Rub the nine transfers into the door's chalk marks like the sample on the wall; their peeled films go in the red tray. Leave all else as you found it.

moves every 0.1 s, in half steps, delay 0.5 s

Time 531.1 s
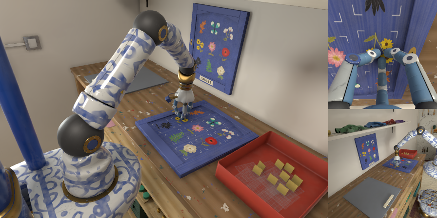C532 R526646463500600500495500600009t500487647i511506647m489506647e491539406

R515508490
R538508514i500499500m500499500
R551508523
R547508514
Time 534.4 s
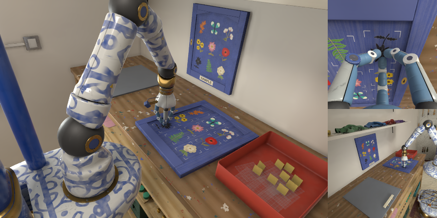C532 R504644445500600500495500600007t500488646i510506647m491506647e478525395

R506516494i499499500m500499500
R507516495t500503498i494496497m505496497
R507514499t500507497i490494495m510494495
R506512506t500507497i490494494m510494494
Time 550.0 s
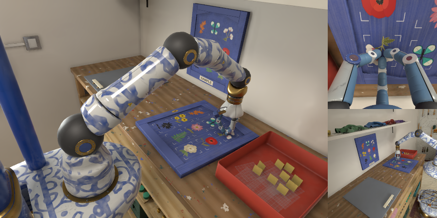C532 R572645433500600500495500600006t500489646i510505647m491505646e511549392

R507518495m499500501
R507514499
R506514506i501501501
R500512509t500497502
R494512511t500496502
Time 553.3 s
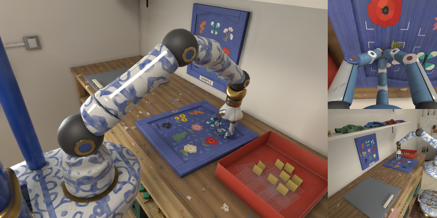C532 R569646428500600500495500600007t500488646i510505646m490506647e510545389

R475476491t500501500
R439486474t500503499m500500499
R419498465
R415502463t500502499
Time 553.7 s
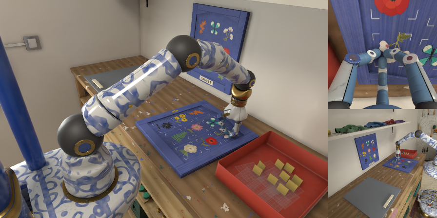C532 R578645432499600499495501600009t500486648i510505646m490506647e515553391

R414504462
R417502464
R447502476
hold
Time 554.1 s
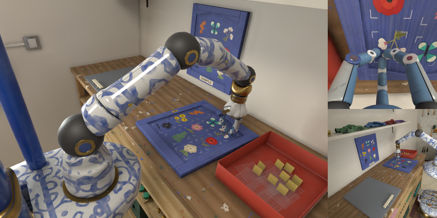C532 R568642427500600500495500600007t500488647i510505646m490505646e508542388

R500504500
hold
R500502500500502500500
R510504499500514496500
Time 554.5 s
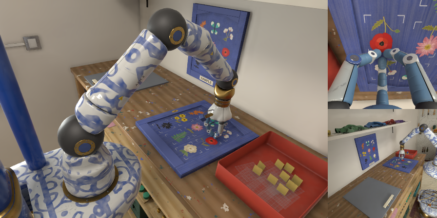C532 R553642421501600500495500600007t500489647i510505646m490506646e499532383

R517504498502530492500
R520504497504538489500
R521504495502538488500
R521506495501538489500
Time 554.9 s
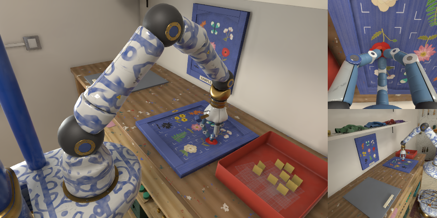C532 R552642421500600500495500600007t500489647i510505646m490506646e499532383

R521506495501538489500
R521506495502538488500
R520506497502538488500
R522506498504538489500
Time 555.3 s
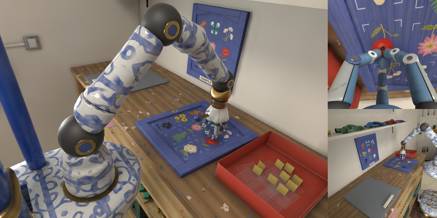C532 R557642420507600501519498598007t500489647i510505646m490506646e498531385

R520506497503534490500
R511510497501522494500
R504514500
R500518500
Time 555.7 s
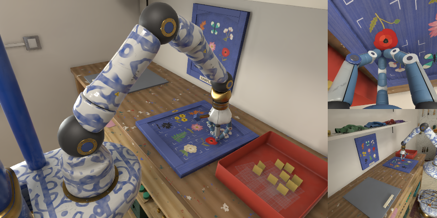C532 R561643419515599500542494591007t500489647i510505646m490506646e496532389

R498516499
R496512500t500499500
hold
R496510500t500497501
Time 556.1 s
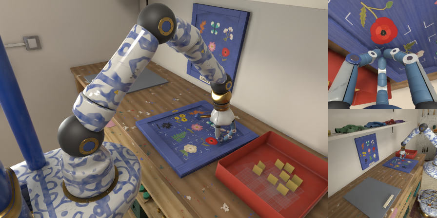C532 R564644419520598498558490580007t500489647i510505646m490506646e496533392

R494510499i501500501
R492510498t500496502
R492508498t500495503i502499502
R492508498i503499502
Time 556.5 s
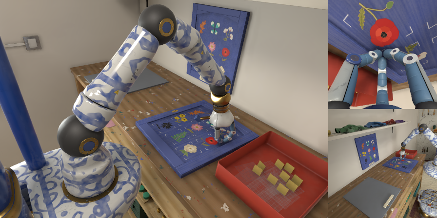C532 R564645419521598498558490580005t500491645i509506646m490506646e496533392

R492508498t500494503i504499502
R494502499t500493503i505499502
R498494499499498502500
R497488501499490502500t500493502i505499501
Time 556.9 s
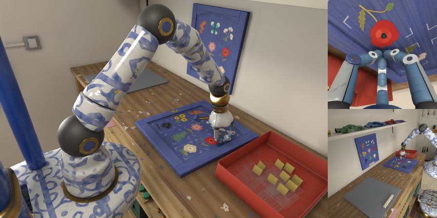C532 R563646418521598498558489580004t500491645i507507646m490506646e495533392

R494488503500480504500t500498501i501500500
R487492502498472508500t500503499i499501499
R485496503497470510500i498501499
R484498505499468511500
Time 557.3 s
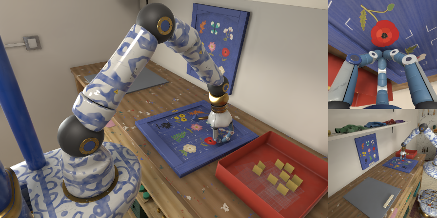C532 R562645418520598498558490581007t500489647i510505647m490506646e495532391

R484500505499466511500t500502499
R486502504497466510500e503496490
R485502503497466510500e502498492
R484500505499466511500
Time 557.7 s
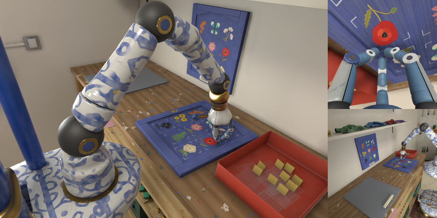C532 R560643419517599499546493588010t500486648i511505647m490506646e495531388

R485500503499468511500
R485500506497468510500
R485502506498470508500
R489502503499480506500
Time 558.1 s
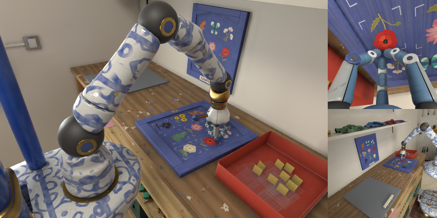C532 R557642420509600501524497597008t500488647i510506647m490506646e497531386

hold
R500502500
hold
R498502499500498500500
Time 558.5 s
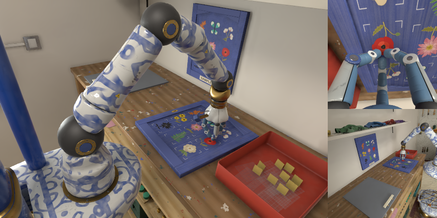C532 R553642421502600500500500600007t500488647i510506647m490506646e499531384

R485502499503492504500
R470504500502486508500
R464504499502482508500
R463504500503482511500
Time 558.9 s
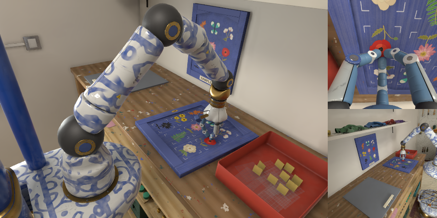C532 R552642421500600500495500600007t500488647i510506647m490506646e499532384

R462504499503482511500
R462506498503480511500
R462506498504480509500
R464504499504482509500
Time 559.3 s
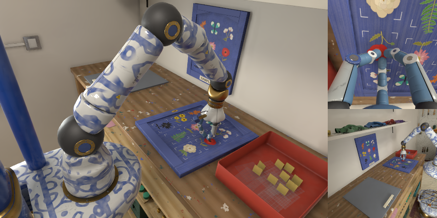C532 R547642421496600501486498599007t500488647i510506647m490506646e499531382

R469506499502484508500
R475510500502486508500
R486512501
R493514501
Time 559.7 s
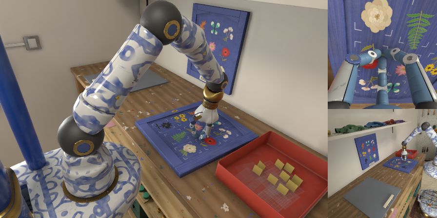C532 R539643421488599503472494596007t500489647i510506647m490506646e498530380

R498514499
R501514498
R504510500
R506508501
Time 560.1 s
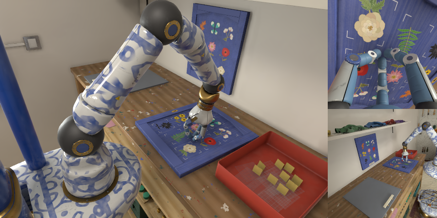C532 R534644421483598503464491593007t500488647i510506647m490506646e499530379

R506508501t500498501m500500501
R506506501t500497502m499500501
R508506502t500496502
R509506500m498500502
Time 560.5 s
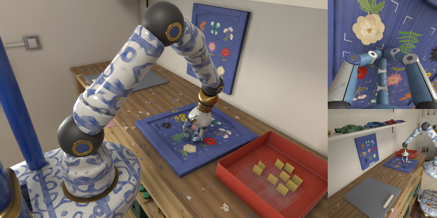C532 R534646420483598503464491593006t500490646i510506647m490506646e500530379

R509508500t500495503m497500502
R507508499
R507508499t500494503
R509506500m496500502
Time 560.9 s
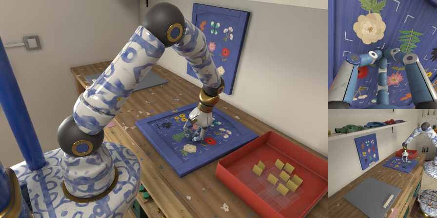C532 R535646421483598503464491593005t500491645i510506647m492506646e500531379

R504498500t500493503m495500502
R504490500t500493503
R513486501497510496500m498501500
R527488501496520491500t500501499m501500499
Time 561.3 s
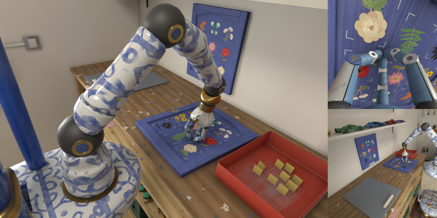C532 R536646421483598503464491593004t500491646i510506647m492506646e501531379

R540492502496526486500t500504498m502500499
R550496500495530484500
R555498500493534483500
R549500502495532484500
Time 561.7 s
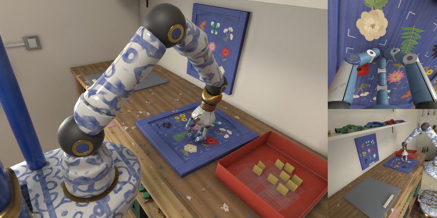C532 R538644421484599503466492594011t500484649i510506647m488505648e500531379

R531500501497520489500
hold
hold
hold
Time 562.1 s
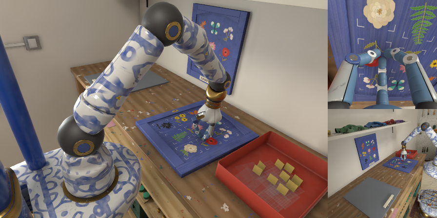C532 R549642421496600501489499599008t500488647i510506647m490506647e499531382

R491512495
R483522489500498500500
R487524491
R495520497
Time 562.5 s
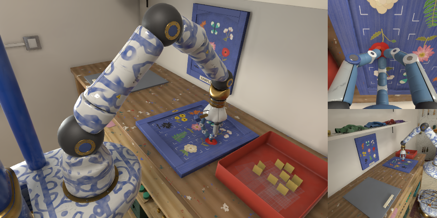C532 R552642421500600500495500600008t500488647i510506647m490506647e499531384

R500514500
R500510500
hold
hold
